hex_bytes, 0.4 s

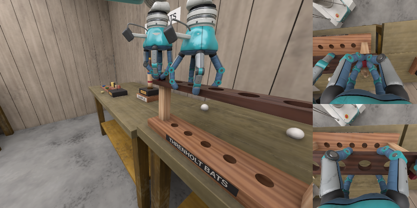R 95 56 288, 0 100 1, 16 -1 99, 80, tips 0 -45 123, 44 0 122, 0 49 123, -47 0 123. L 5 37 368, 1 100 2, -97 1 22, 8, tips 0 8 122, 8 0 121, 0 -13 123, -11 0 123. Base. Head 13 20. Camera 231, 0 34 94, 100 0 0

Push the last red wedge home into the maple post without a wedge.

7AD8437E47E07EE8917C98008008007EC8007F480080080080080080081D81480C7EC810803FFF80080E80980E80080E8008008007F680080C800800800800800
